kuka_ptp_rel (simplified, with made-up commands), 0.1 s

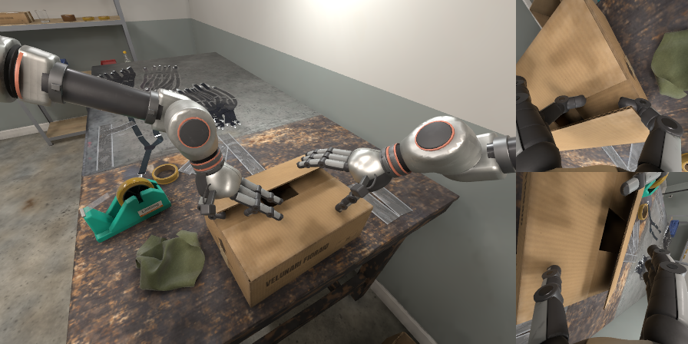R joints -46 140 27 118 -21 10 123, 542 -101 198, 32 63 -71, 31 64 70, 126, tips 0 -75 146, 23 74 147, 0 74 147, -23 74 147. L joints 125 34 -131 112 -58 50 147, 455 99 154, -1 -28 -96, -1 96 -28, 44, tips 0 32 129, 23 -103 129, 0 -29 130, -23 -101 131. Torso joints 701. Head 7 40. Camera 133 11 561, 76 9 -64, 12 -99 0

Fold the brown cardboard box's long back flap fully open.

R: SET_thumb({thumb_x 0.0, thumb_y 0.3, thumb_z -1.4})
L: PTP_REL {A1 0.54, A2 0.43, A3 0.50, A4 -0.61, A5 0.84, A6 1.29, A7 -0.79}
L: GRIP(43.6)
